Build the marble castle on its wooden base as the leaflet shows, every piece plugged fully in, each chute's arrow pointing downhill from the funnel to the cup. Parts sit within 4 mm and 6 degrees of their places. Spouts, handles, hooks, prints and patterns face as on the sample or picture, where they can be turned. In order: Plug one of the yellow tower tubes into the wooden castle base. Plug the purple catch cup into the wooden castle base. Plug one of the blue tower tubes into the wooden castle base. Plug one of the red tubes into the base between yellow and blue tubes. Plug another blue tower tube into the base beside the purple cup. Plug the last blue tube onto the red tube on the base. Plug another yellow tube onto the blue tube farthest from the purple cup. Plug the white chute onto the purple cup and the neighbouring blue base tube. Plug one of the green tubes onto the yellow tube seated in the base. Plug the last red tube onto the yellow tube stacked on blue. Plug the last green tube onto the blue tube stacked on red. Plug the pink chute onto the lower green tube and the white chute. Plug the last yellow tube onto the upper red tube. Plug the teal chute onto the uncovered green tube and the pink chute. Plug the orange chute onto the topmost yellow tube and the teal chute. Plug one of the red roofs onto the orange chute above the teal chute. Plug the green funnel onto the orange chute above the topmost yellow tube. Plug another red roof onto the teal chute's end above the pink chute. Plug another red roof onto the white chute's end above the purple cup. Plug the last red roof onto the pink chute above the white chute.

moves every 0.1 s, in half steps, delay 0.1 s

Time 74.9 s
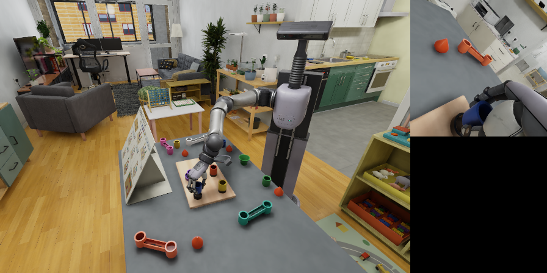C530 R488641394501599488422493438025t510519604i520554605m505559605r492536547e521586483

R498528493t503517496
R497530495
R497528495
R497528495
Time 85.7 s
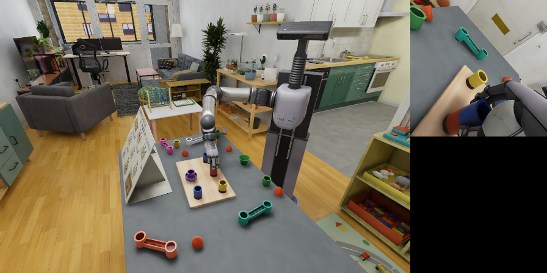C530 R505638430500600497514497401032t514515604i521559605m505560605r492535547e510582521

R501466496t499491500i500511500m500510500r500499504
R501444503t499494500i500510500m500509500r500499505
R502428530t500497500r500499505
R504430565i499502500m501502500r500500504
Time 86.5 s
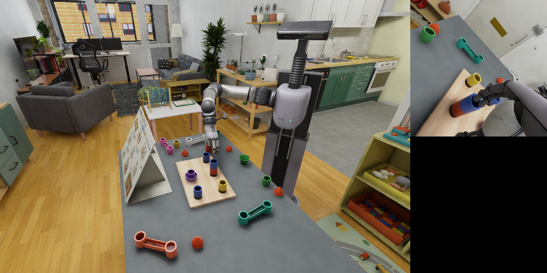C530 R505624447500600497514497401052t513507604i520571605m506571605r492534555e512581536

R507536631503500499500
R507538631504500499500
R507538629
R507538629
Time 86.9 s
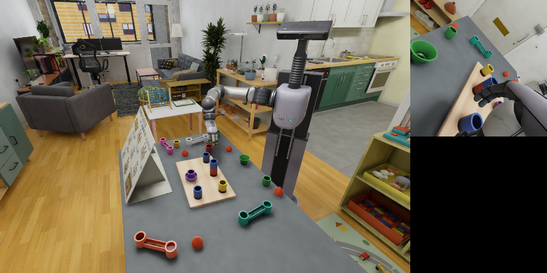C530 R506630472500600498514498401052t513507604i520571605m506571605r492534555e523592561

R507540629e617552611
R508542627e621546598
R506544608504500499500
R504542583
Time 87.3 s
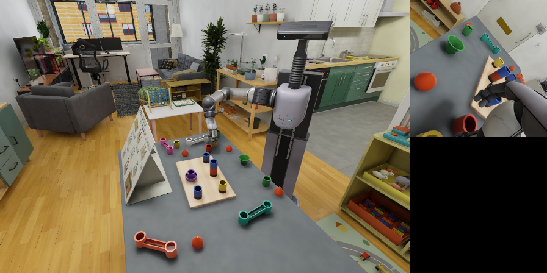C530 R507636490500600499514499401052t513507604i520571605m506571605r492534555e534597572

R503532547
R501520522
hold
hold
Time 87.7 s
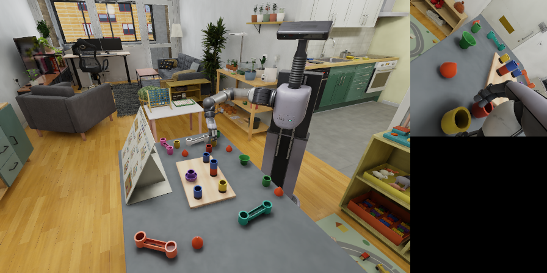C530 R507640499500600500514500401052t513507604i520571605m506571605r492534555e543600579

hold
hold
R501514498t500505500i500495500m500495500
R504526499
R504540499t500505500i500495500m500495500
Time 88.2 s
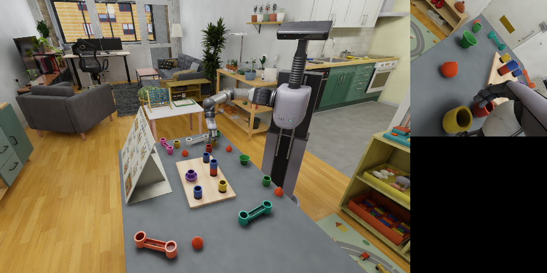C530 R507641500500600500514500401048t513509605i520569605m506569605r492534555e543600579

R504544499t500505500i500495500m500495500
R503540497t500504500i500495500m500495500
R501532496t500504500i500495500m500495500
R499520496t500504500i500496500m500495500
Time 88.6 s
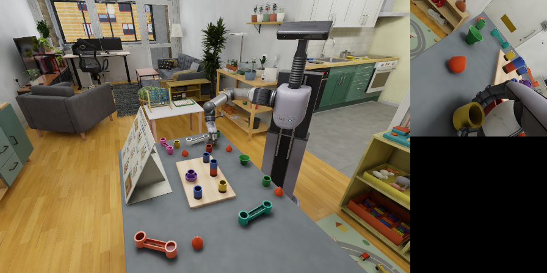C530 R508647500500600500514500401036t513514605i520563605m506563605r492534555e544600579

Rt500504500i500496500m500495500
Rt500504500i500496500m500495500
Rt500499500i500496500m500501500
Rt500509498i500497499m500497498
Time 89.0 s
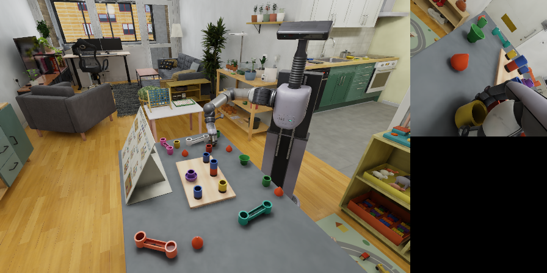C530 R508649500500600500514500401030t513516605i520559605m506558605r492534555e544600579

Rt501519495i499493498m499492497r500500498
R500490494t502520495
R501464492t502517496i499492498r500500497
R494440473t502517496i499491498m500492498
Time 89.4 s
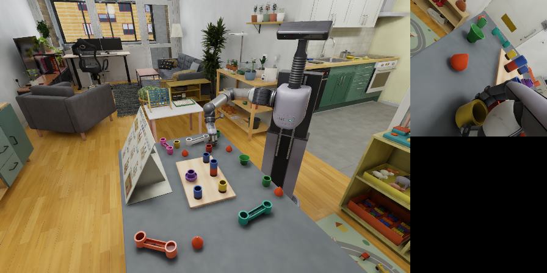C530 R508648500500600500514500401027t513519604i520559605m505558605r492534553e544600579

R486424447r500500498
R476426416r500500498
R469438392
R465452378r500500498
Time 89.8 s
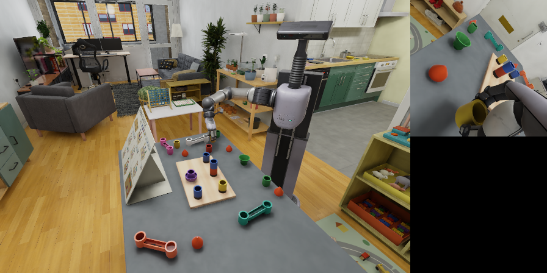C530 R505636492500600500514500401027t513518604i520559605m505557605r492534551e538598575

R464462374
R463468372t501518496r500501498
R463474372t502520495i499489498m500491497
R467484379t502523493i498488497m500490496r500501498
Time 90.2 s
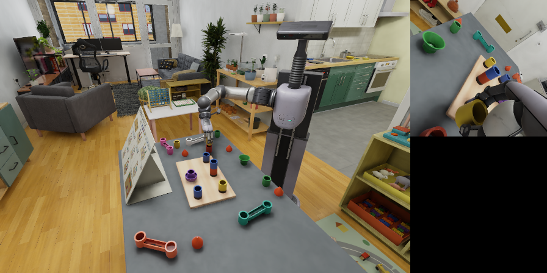C530 R500630472500600501514501401027t513519604i520559605m505557605r492535549e523591561

R473496398t502524492i498487496m500489495
R481504426m500489496r500501499
R489506458
hold
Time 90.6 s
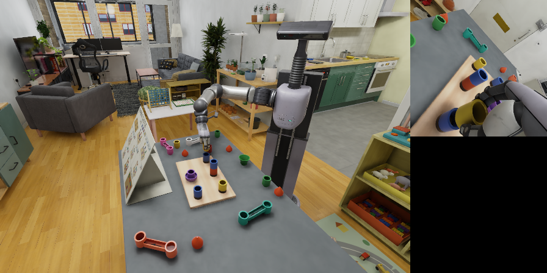C530 R496629456500600501514500401026t513519604i520559605m505557605r492536547e514585544

hold
R501502496499500502500
hold
hold
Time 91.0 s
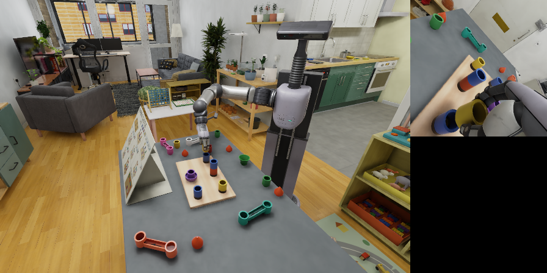C530 R495629455500600500514500401026t513519604i520559605m505557605r492536547e514584543

R503510499496500499500
R504518501494500498500
R504528501
R502532501
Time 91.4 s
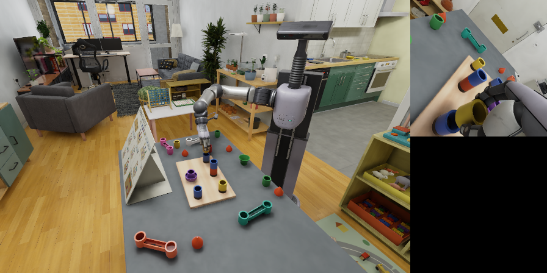C530 R496630456500600498514498401026t513519604i520559605m505557605r492536547e514585544

R501532498
R501530496
R501526496
R501524496
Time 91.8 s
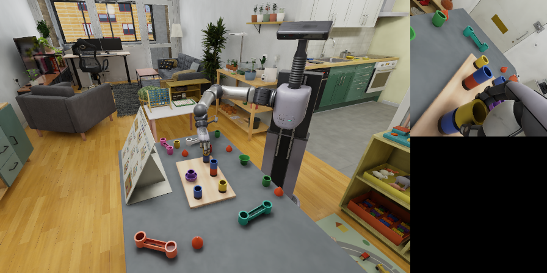C530 R496635456501600497514497401026t513519604i520559605m505557605r492536547e514586545

R501528496
R499530496
R499526496
hold
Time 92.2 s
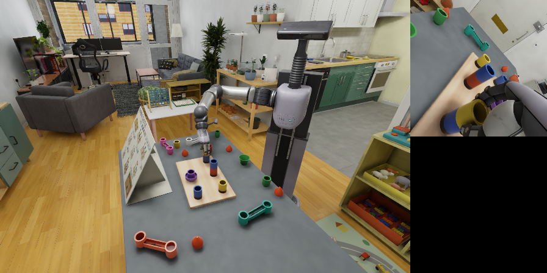C530 R496636456500600497514497401026t512519604i520558605m505557605r492536547e514586545

hold
R499516497t502519495i499491497m500492497
R501512498t501507499i500497499m500497499
R501510498t500499500i500501500m500501500
R501508498t500498500i500502500m500502500
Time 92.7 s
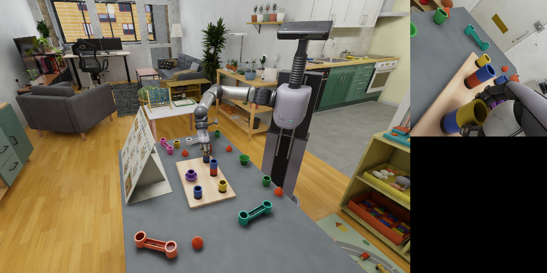C530 R496637456500600497514497401027t512518604i520559604m505557604r492536547e514586544

R501500498t500497500i500503500m500504500
R501490498t500496500i500504500m500504500
R501468498t500492500i500509500m500511500r500499504
R499448504i500507501m500509501
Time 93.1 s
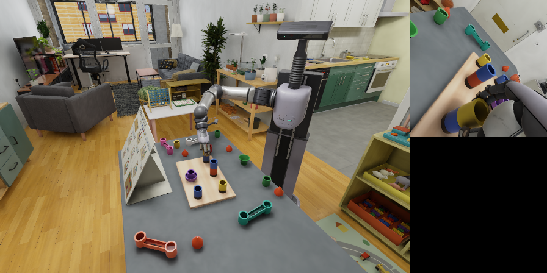C530 R496636456501600497514497401036t512514604i520563605m505562605r492536547e514586545

R492440529500496500500t501496501r500499504
R485448563502492501500t501499500i500502500r500499504
R477472594502488501500r500499504
R473496611503486499500
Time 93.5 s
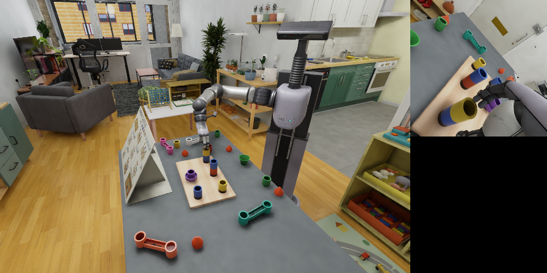C530 R494627462500600497517497401048t513509604i520569605m505570605r492534553e516586548

R471514619503484499500r500500502
R470520621502484501500
R472524621504484501500
R472526621504484501500
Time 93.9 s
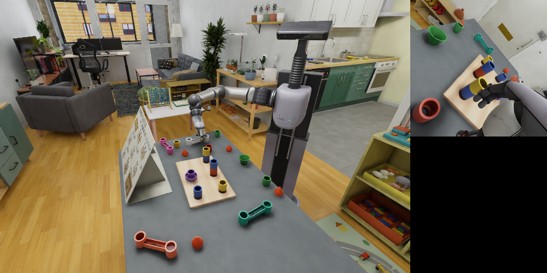C530 R489629482500600498525498403048t513509604i520570605m505570605r492534555e522591559

R472532619504484501500
R474540609502486501500
R480552584502488501500
R488558553
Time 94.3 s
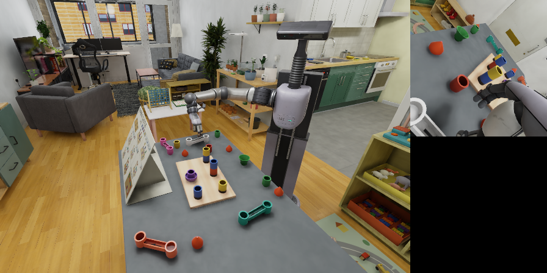C530 R484634501500600499533499406048t513509604i520570605m505570605r492534555e528595567

R494546523
hold
hold
hold
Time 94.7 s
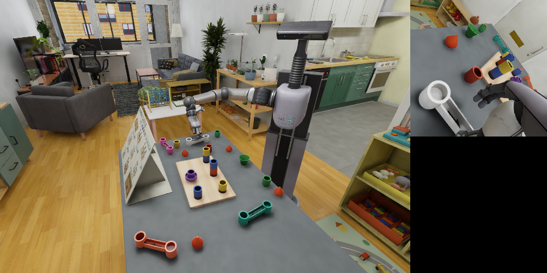C530 R483640506500600499536499407048t513509604i520570605m505570605r492534555e530597569

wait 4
R501500496
hold
hold
R504502499503500499500t500506501i500495501m500495500
R508504501
R508514501t500505500i500495500m500495500
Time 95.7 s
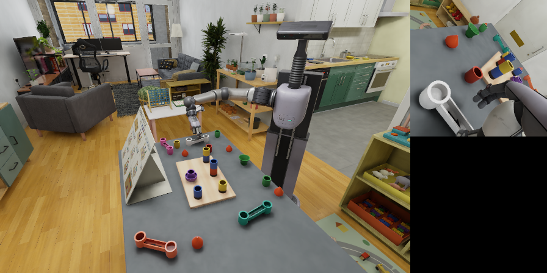C530 R483640507500600500536500407041t513513605i520566606m505566605r492534555e530597569

R504524499t500504500i500494500m500495500
R501536498t500504500i500494500m500495500
R501540496t500504500i500494500m500495500
R501538496t500505500i500494500m500495500
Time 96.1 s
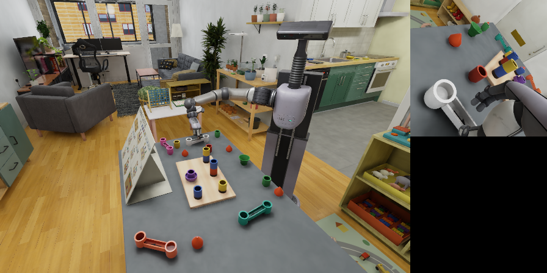C530 R484644507500600500536500407031t513517605i520560606m505561605r492534555e531597569

R501530496t500505500i500494500m500495500
Rt500505500i500494500m500495500
Rt500505500i500493500m500494500
Rt500501500i500498500m500494500
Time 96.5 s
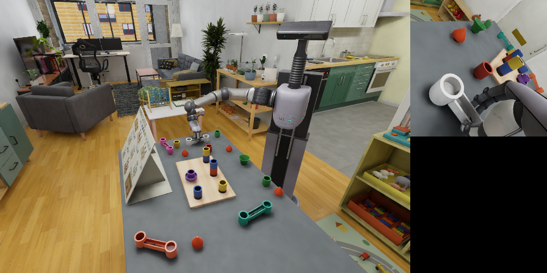C530 R484648507500600500535500407020t513522605i520554606m505555606r492534555e531597569

Rt500502499i499497499m500499499
Rt500508498i499495498m500498498
Rt501515496i499493498m500496498r500500498
Rt501517495i499491497m500494497
R500498494r500500497
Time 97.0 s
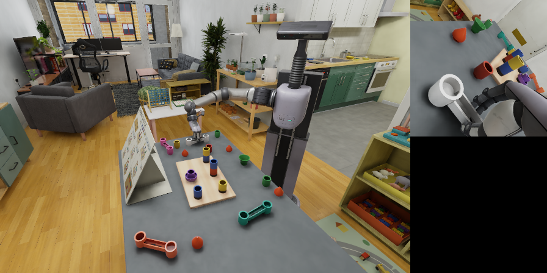C530 R484648507500600500535500407018t512522605i520552606m505553605r492534555e531597569

R501478485500504500500m500493497
R499454470500512500500t502515496r500500498
R500434445500524500500m499493498r500500498
R498426419502536501500
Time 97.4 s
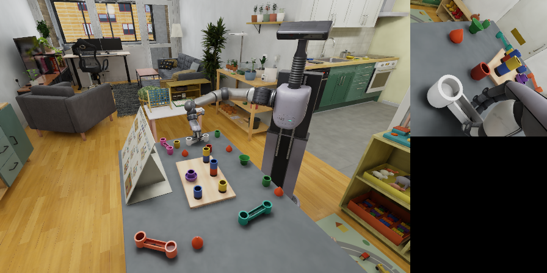C530 R484644505500600500532500405017t512523604i521552606m506553605r492534552e530596569

R497428402500544500500r500500498
R496432393500548500500
R496436391500548500500r500500498
R496440391500548500500
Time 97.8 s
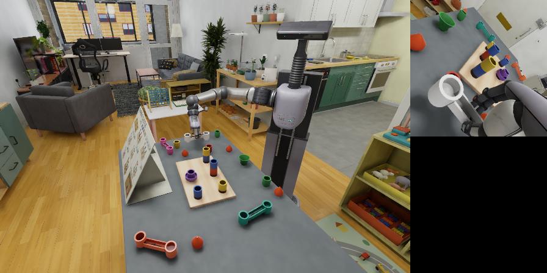C530 R484633492500600501512501401017t512523604i521552606m505553605r492534550e527594566

R496444391500550500500
R496448393498550499500t503516495r500501499
R498454394498550499500
R498460392498548499500
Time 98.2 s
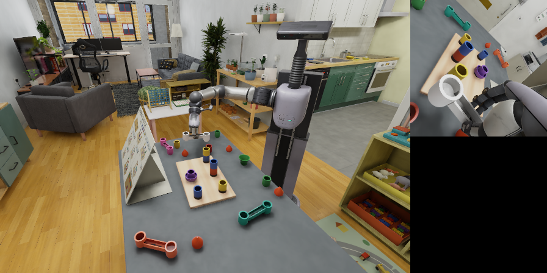C530 R483623473501600501481501402017t513523604i521552606m505553605r492535548e519588555

R498468392500548500500
R496474391500550500500r499501499
R496482393499550502500
R496488393499550502500
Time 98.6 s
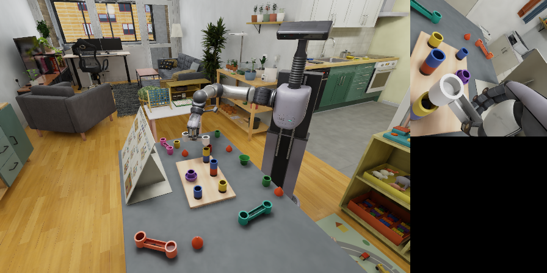C530 R483617456501600501455501411017t513523604i521552606m505553605r491536547e513582541

R496494393499550502500
R496500393500548500500
R496508393500548500500
R496512391500548500500e497488415
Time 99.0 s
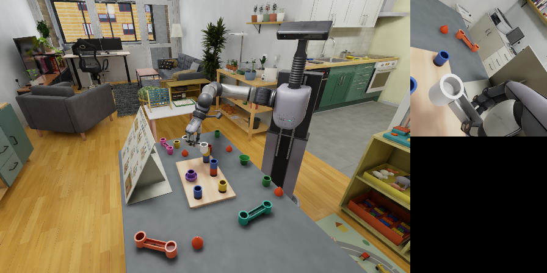C530 R483616441500600501435501424017t513523604i521552606m505553605r491536547e511578528

R496518393499550502500
R496522391499550502500
R495530391499548502500
R493538394499546502500
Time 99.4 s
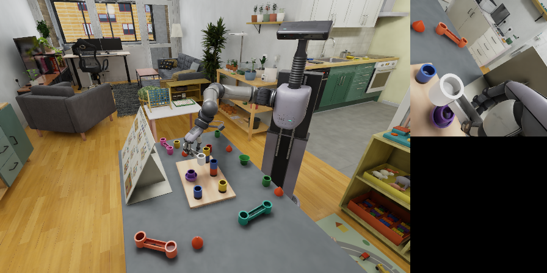C530 R483618424501600501417501445017t513523604i521552606m505553605r491536547e512575508

R495548410499540502500
R495554433499530502500
R495544458500518500500
hold
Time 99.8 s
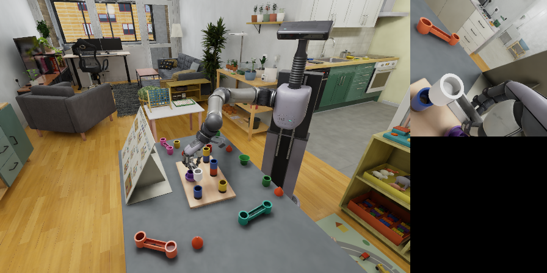C530 R482626409500600500406500467017t513523604i521552606m505553605r491536547e520578486

hold
hold
R497502495499500502500
hold
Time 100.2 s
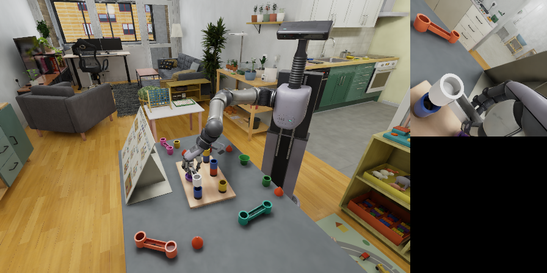C530 R482628408500600500405501469017t513523604i521552606m505553605r491536547e520578485

hold
hold
R499508496
R501512498502502501500
R503516499
